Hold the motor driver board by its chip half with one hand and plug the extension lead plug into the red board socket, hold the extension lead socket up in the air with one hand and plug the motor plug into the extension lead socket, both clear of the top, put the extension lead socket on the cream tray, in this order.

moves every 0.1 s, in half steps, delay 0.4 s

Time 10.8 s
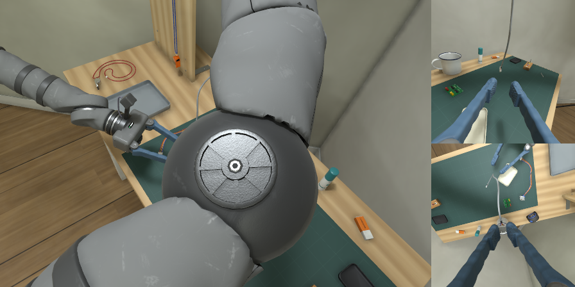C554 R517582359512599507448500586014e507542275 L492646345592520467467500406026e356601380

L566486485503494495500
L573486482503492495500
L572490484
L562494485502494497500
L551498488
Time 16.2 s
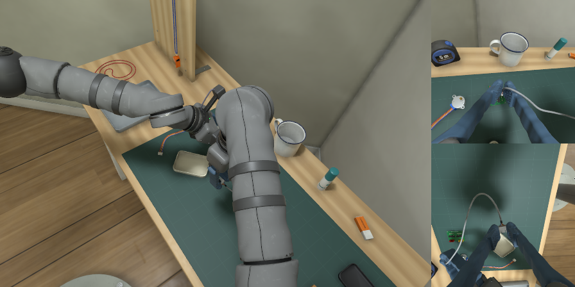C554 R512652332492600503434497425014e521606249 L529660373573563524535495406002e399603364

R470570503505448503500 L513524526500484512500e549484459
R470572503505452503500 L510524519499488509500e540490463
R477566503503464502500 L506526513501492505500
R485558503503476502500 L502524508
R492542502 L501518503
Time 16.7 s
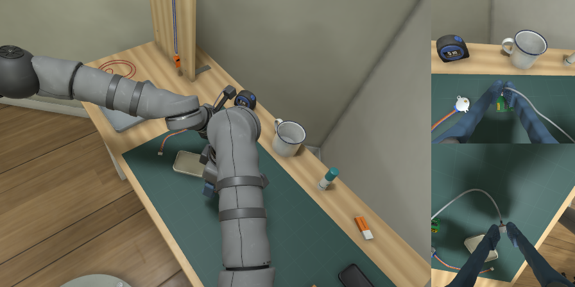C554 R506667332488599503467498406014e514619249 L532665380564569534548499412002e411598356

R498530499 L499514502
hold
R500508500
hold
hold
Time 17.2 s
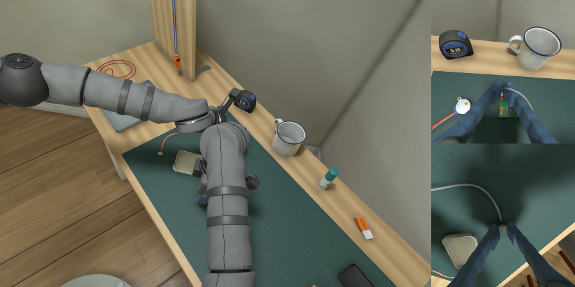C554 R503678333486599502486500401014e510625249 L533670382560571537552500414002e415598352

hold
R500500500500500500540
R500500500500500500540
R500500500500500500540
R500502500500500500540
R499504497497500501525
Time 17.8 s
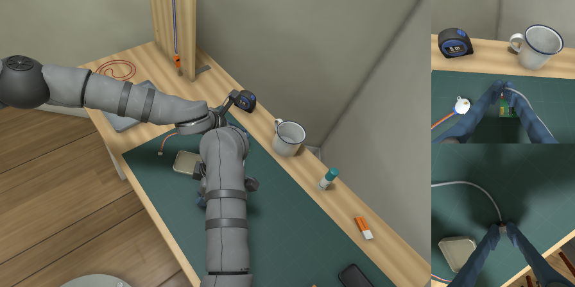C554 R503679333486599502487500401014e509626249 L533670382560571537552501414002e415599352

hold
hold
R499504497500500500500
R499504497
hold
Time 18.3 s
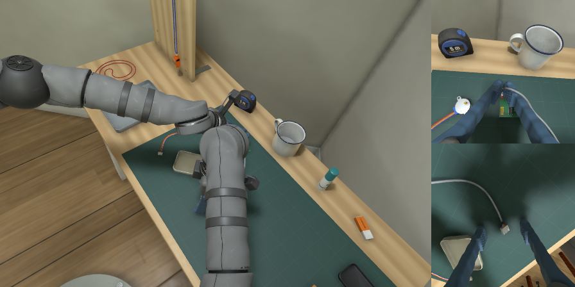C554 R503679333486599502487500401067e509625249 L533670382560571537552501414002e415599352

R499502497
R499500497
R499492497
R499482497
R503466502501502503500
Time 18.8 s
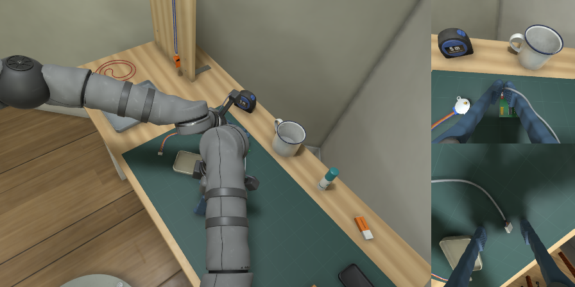C554 R503679333486599502487500401068e509625249 L533670382560571537552501414002e415599352

R512450507504508505500
R527448513507516508500
R545458522510526515500
R557472529514534520500
R566482534516538523500
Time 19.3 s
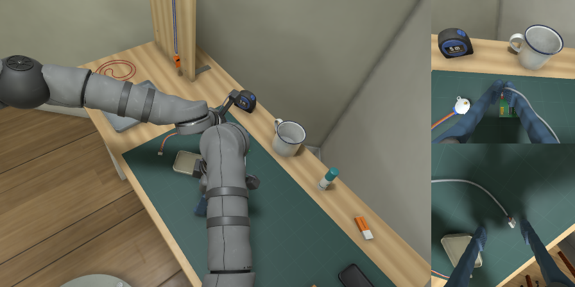C554 R503676333486599502486500401068e510624249 L533670382560571537552501414002e415599352

R567486537518540524500e499504495
R566490538519542523500
R562492541519542523500
R558496543519542523500
R555496548519542523500
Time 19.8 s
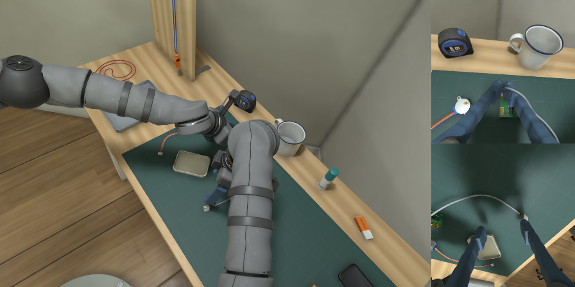C554 R513669338475596514466505406068e513621248 L533670382560571537552501414002e415599352

R554498550519542523500
R551500555517542522500
R546504559517542522500
R535510571517542522500
R523516583517542522500
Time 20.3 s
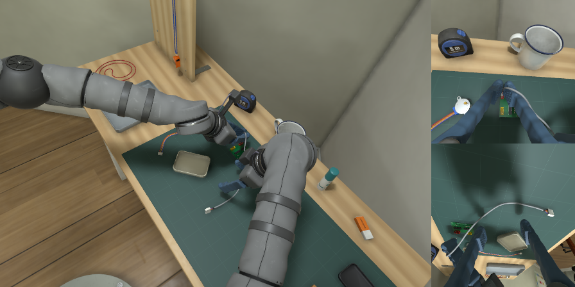C554 R523668346467589531443508418068e513621249 L533670382560571537552501414002e415599352

R514522596517542522500
R507526604517540522500
R505526595515536518500
R501522577513528514500
R500514551509520508500
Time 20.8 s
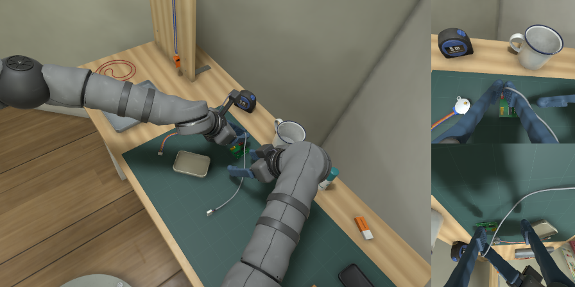C554 R530669358465580550422505437068e510621254 L533670382560571537552501414002e415599352

hold
hold
R499502506
hold
hold
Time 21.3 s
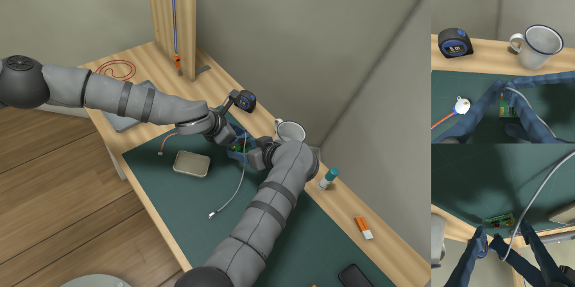C554 R531673374468571563411500454068e504619265 L533670382560571537552501414002e415599352

hold
hold
hold
hold
hold
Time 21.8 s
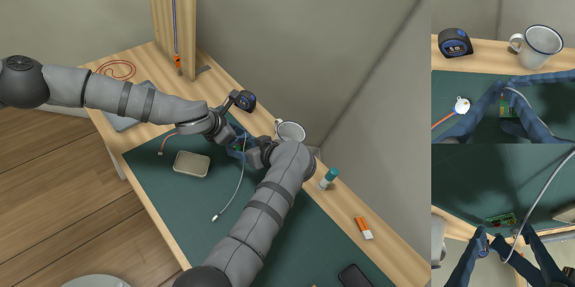C554 R531674375469571564411501455068e504620265 L533670382560571537552501414002e415599352

hold
hold
hold
hold
hold
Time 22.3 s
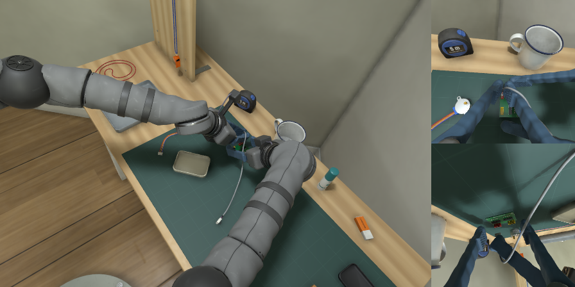C554 R531674375469571564411501455068e504620265 L533670382560571537552501414002e415599352

hold
hold
hold
hold
hold
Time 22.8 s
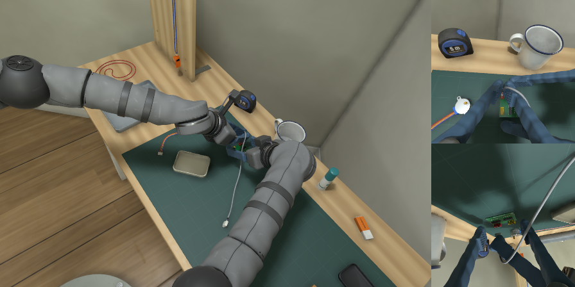C554 R531674375469571564411501455068e504620265 L533670382560571537552501414002e415599352

hold
hold
hold
hold
hold
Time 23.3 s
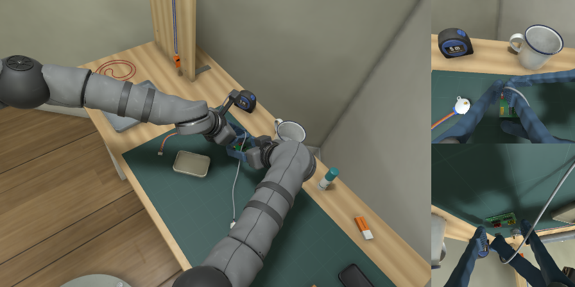C554 R531674375469571564411501455068e504620265 L533670382560571537552501414002e415599352

hold
hold
hold
hold
hold
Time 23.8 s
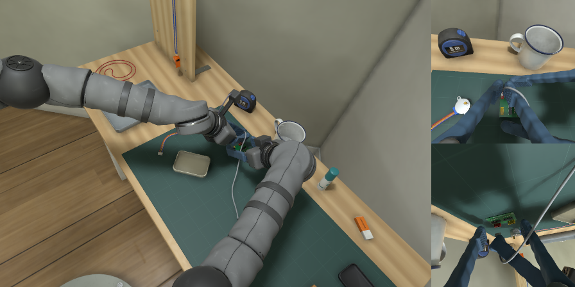C554 R531674375469571564411501455068e504620265 L533670382560571537552501414002e415599352

hold
hold
hold
hold
hold
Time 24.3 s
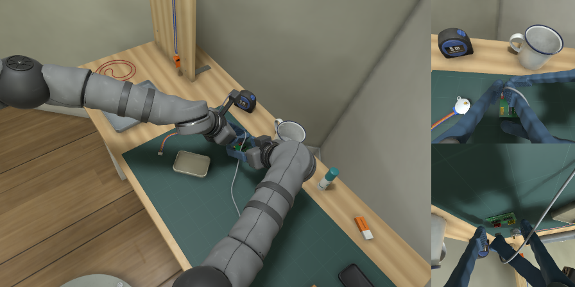C554 R531674375469571564411501455068e504620265 L533670382560571537552501414002e415599352

hold
hold
hold
R501504498 L501502498
R503508499 L501504498
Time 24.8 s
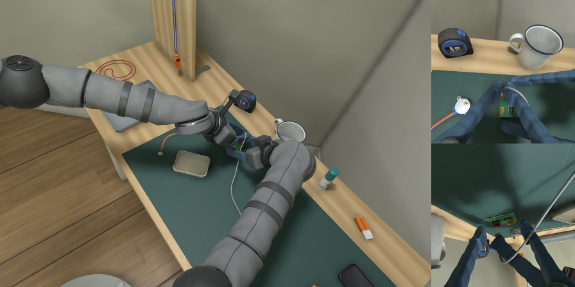C554 R531674375469571564411501455068e504620265 L533670382560571537552501414002e415599352

R503512499 L499508497
R502514501 L499510497500498500500
R500516500499502502500 L499512497
R500518500 L500512496
R500516500 L500510496
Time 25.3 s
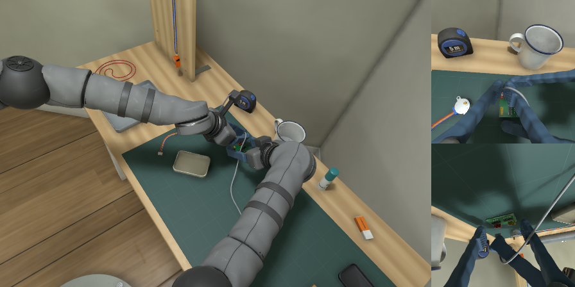C554 R531675374469571564411501455068e504620265 L533671382560571537552501414002e415599352

L499508497
R503506499
hold
R501504498500500500500 L500502500
hold
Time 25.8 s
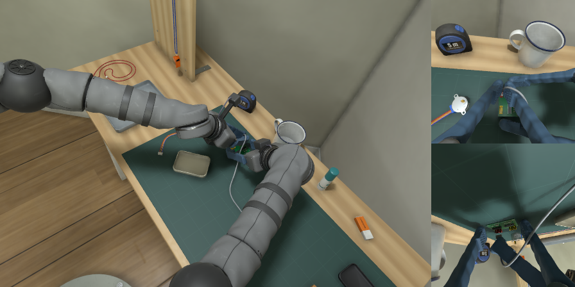C554 R531677375469571564410500456068e503619266 L533673381560571537552501415002e415600351

hold
hold
hold
hold
R501504498500500500490
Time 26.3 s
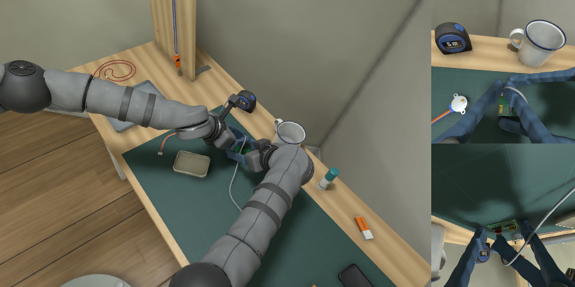C554 R531677375469570564410500456068e503619266 L533673381560571537553501415002e415600351

R501504498500500500490
R501504498500500500490
R501506498498500499490
R500506500498500499493
hold
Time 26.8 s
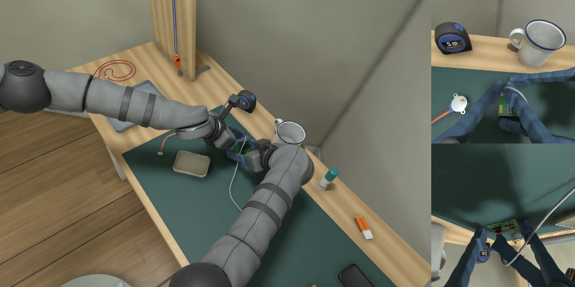C554 R531677375469570564410500456065e503620266 L533673381560571537553501415002e415600351

hold
hold
hold
hold
L502502501
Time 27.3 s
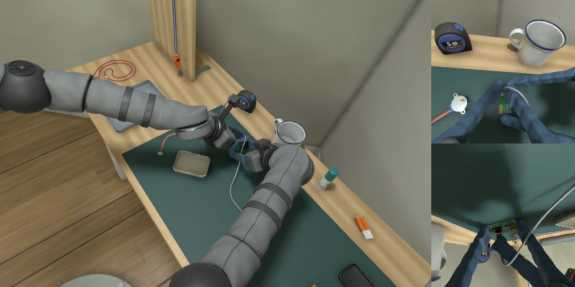C554 R531677375469571564410500456053e503619266 L533673381560571537553501415002e415600351

L501506503
hold
hold
L500502500
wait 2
L500502500
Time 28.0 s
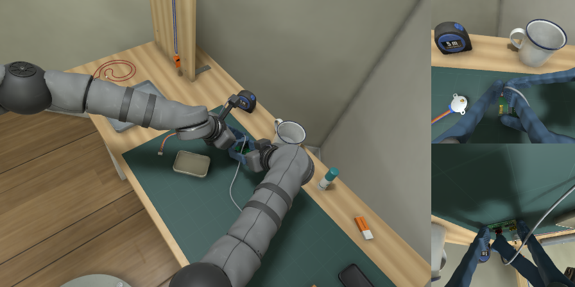C554 R531677375469571564410500456053e503619266 L533674381560571537553501415002e416600350

hold
L502504501
hold
L502506501
L500506500
hold
L498506499
hold
L500508500
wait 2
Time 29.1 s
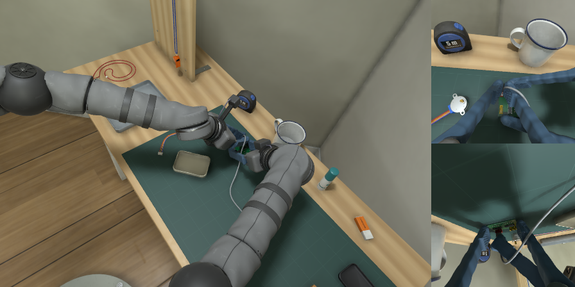C554 R531677375469571564410500456053e503619266 L533674381560571537553501415002e416601350

hold
hold
hold
L498508499
hold
hold
hold
L498510499
L498512499
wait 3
L498514499
L498516499
L498518499
L498520499
L498522499
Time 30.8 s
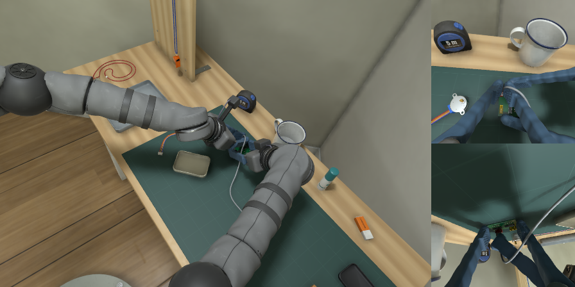C554 R531677375469570564410500456053e503619266 L533674381560571538552501415002e416601350

L498524499
L497524498
L498520496
hold
L497520498
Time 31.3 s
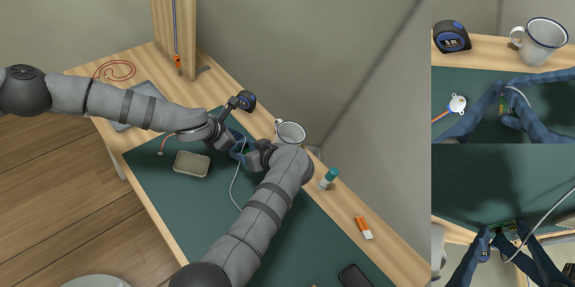C554 R531677375469570564410500456053e503619266 L533676381560571537552501415002e416602349

hold
hold
hold
L498512499
L498504499
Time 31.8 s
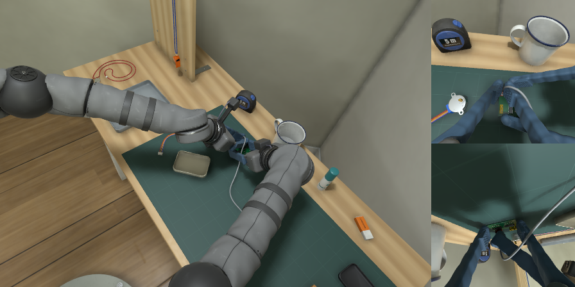C554 R531677375469570564410500456053e503619266 L533676381560570538552501415002e416602349

L498500499
L500498500
hold
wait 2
L500498500500500500510
L500498500500500500508
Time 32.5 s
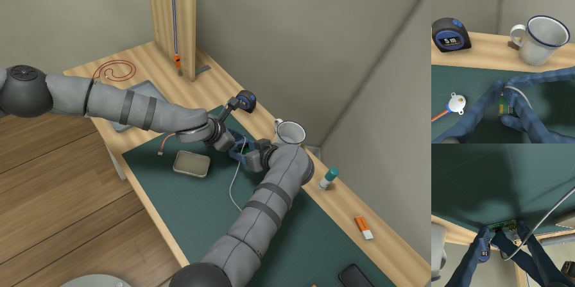C554 R531677375469570564410500456053e503619266 L533676381560571537552501415002e416602349

hold
hold
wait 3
L500498500
hold
hold
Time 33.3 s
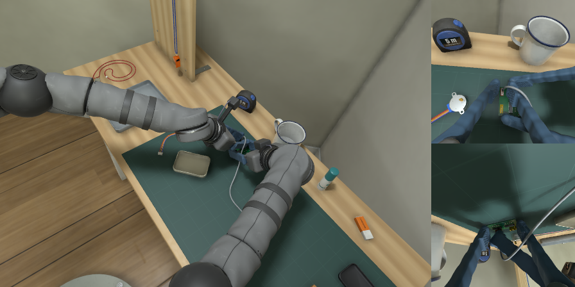C554 R531677375469570564410500456053e503619266 L533675381560571537553501415014e416601349

L498496499
L493490496
L483480490
L470468487
L455456485
L444446486
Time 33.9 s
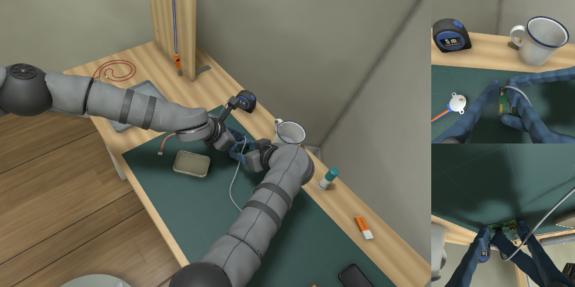C554 R531677375469570564410500456053e503619266 L533675381560571537552501415014e415601350

L441448486
L450456490
L465472493
L481484496
hold
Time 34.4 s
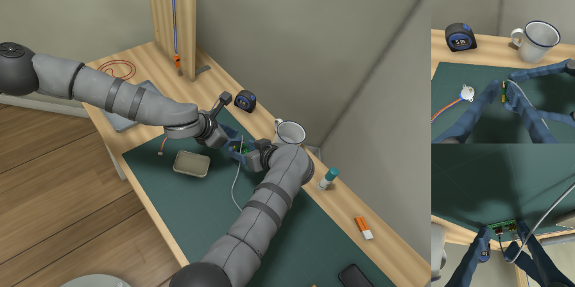C554 R531677375469570564410500456053e503619266 L525667378560571538553501415014e407595361

hold
hold
hold
hold
Le507476500
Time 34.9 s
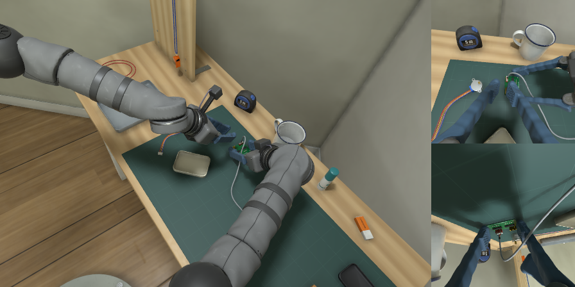C554 R531677375469570564410500456053e503619266 L521663377560571537553500415014e403592365

Le514458499
Le520444498
R498506499500500500511 L498500499498500499504e517446498
L493498492491504495500e497464510
L490496481484510488500
R498504499 L484494468475516483500
R498502499 L480494458469520477500
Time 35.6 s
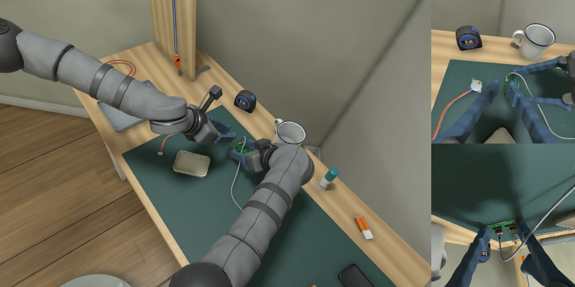C554 R531677375469570564410500456053e503619266 L521663377560571537552500415014e405585365

R497500498 L479490453466524475500
R498496499 L478490450464524474500
R499486497 L476488449462526473500
R501474494 L476488449462526473500
R504458489498500499500 L475488448462526473500
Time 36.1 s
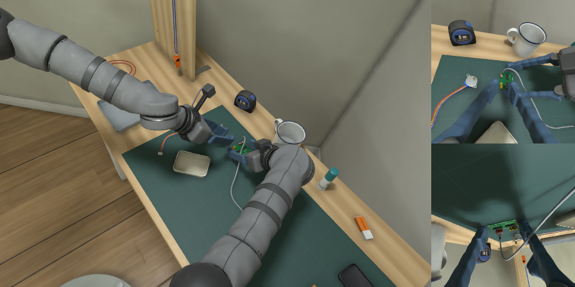C554 R532677375469570564410500456064e503619266 L519662372568569524545485412018e397585371

R505450475495498497500 L475486448461526475500
R505454447486496492500 L476486446461526475500
R505466415477492484500 L475486451460524477500e517428503
R504480389468490479500 L475486451458518478500
R504490377465488477500 L476490446456512481500
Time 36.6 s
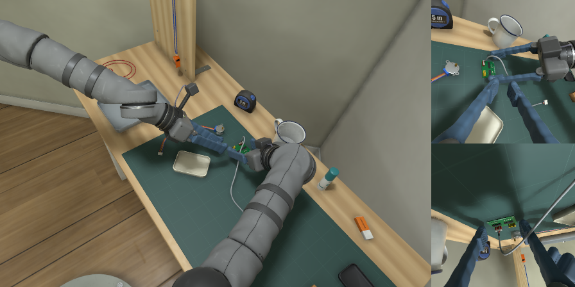C554 R532673373469571564410500456064e505621263 L514660363581559496526458413018e385589376

R503500372462486478500 L477494440453502484500
R504506370460486477500 L482498436452494486500
R505510369459486479500 L485502438451488488500
R503514368459486479500 L487502444453486489500
R505520369458486480500 L489502455461488491500
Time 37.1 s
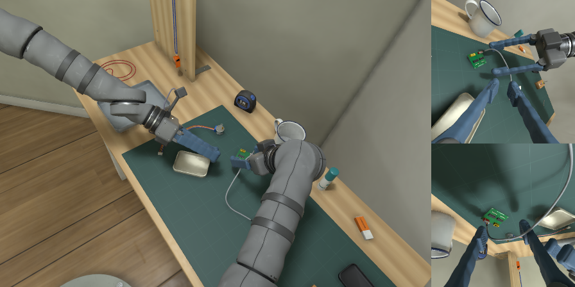C554 R533668357476583550412503452064e511623249 L510658353586542472508434425018e385583377

R505522373458486480500 L491500467472490493500
R505520396465488484500
R504514421474490489500 L496500491492496498500
R504508454
hold
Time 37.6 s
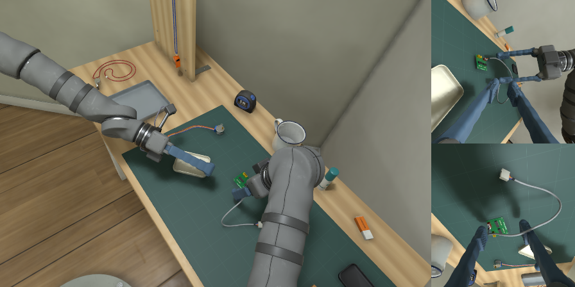C554 R534670332486596526417503444064e517621236 L507658342591527468507415448018e378599377

R501502491496498500500
hold
R498500499498500499500
R500500500
hold
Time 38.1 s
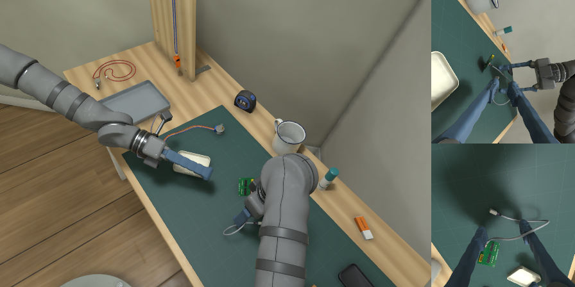C554 R534672320491599512420500440064e519620232 L507658340592524469507412453018e376602376

hold
hold
hold
hold
hold
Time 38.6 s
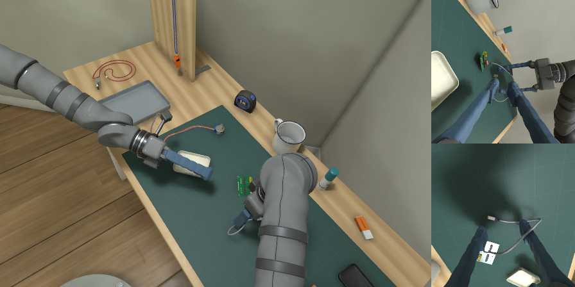C554 R534672320492599511420500440064e519620233 L507658340592524469507412453018e376602376

hold
hold
hold
hold
hold
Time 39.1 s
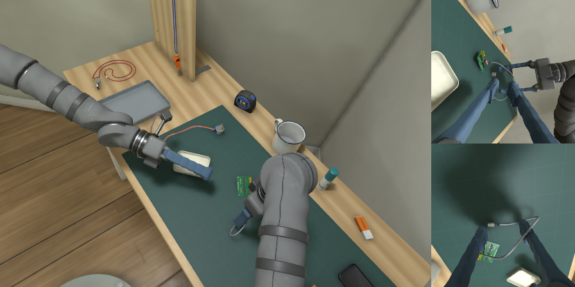C554 R534672320492599511420500440064e519620233 L507658340592524469507412453018e376602376

hold
hold
hold
hold
hold
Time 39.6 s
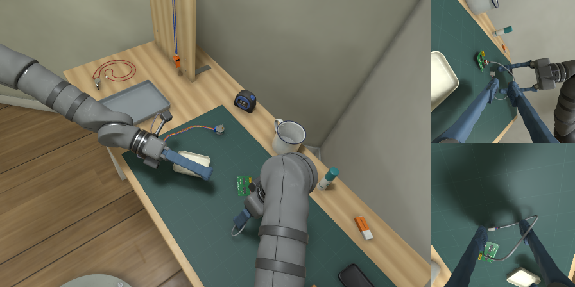C554 R534672320492599511420500440064e519620233 L507658340592524469507412453018e376602376

hold
hold
hold
hold
hold
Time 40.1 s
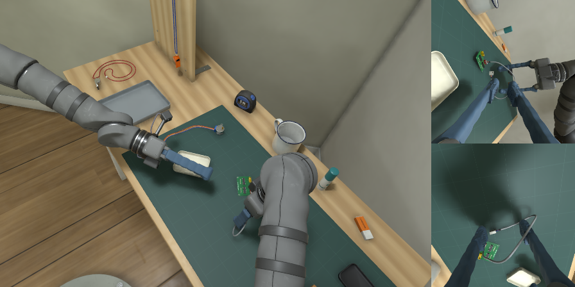C554 R534672320492599511420500440064e519620233 L507658340592524469507412453018e376602376

hold
hold
hold
hold
hold
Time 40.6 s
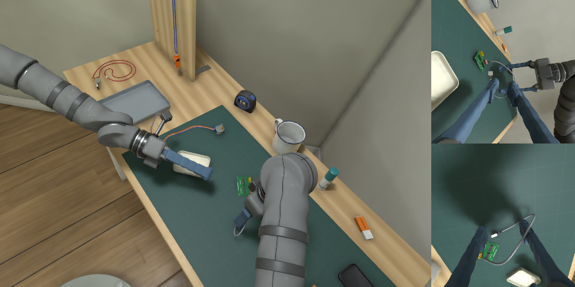C554 R534672320492599511420500440064e519620233 L507658340592524469507412453018e376602376

L513504505497490501482
L522506510494482499500e481570477
L529508514491476499500e483582469
L529510514491474499500e496562472
L529512514491474499500e514532480
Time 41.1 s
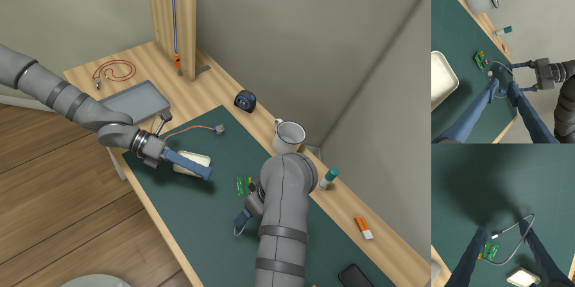C554 R534672320492599511420500440064e519620233 L507658340592524469507412453018e376602376

L530514515492470502500e535500488
L536518521490464501500e557480489
L543520525489456503500e574470485
L547526527487452506500e585468478
L548526528487450511500e591466472
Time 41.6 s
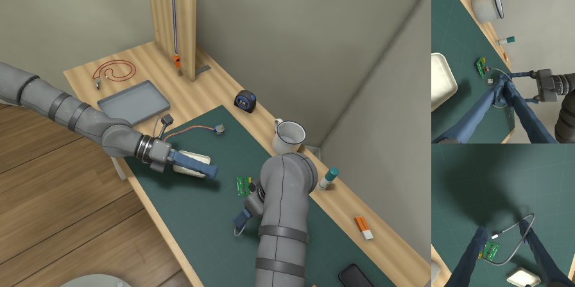C554 R534672320492599511420500440064e519620233 L512660342596522482513409460000e375613371

L545528526486450515500e594464467
L542530527485450517500e595462460
L540528526486450520500e596462454
L540530523486452520500e596464447
L539534520486452520500e594468439
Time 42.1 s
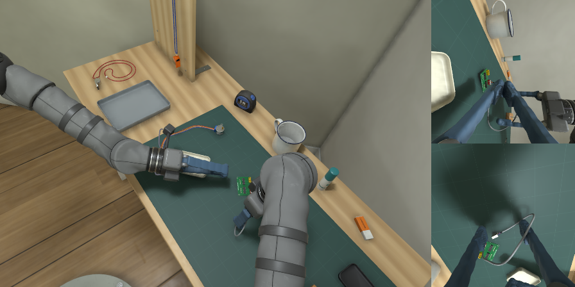C554 R534672320492599511420500440064e519619233 L520663346597523504523407471000e387608369

L534536517487458518500e586476436
L525534512490468513500e563490447
L514532508493480508500
L507528504
L502526501
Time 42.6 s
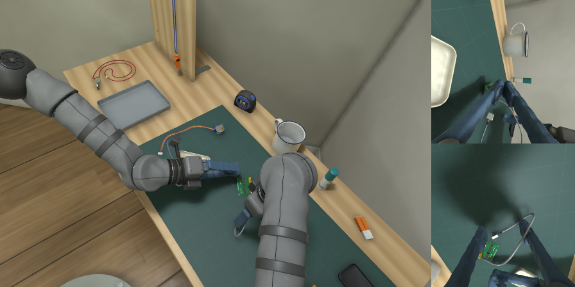C554 R534672320492599511420500440064e519619233 L528669351587537532541409491000e408602358

L500520500
R500502500 L500514500
R500506500
R497510498
R490510494 L500502500
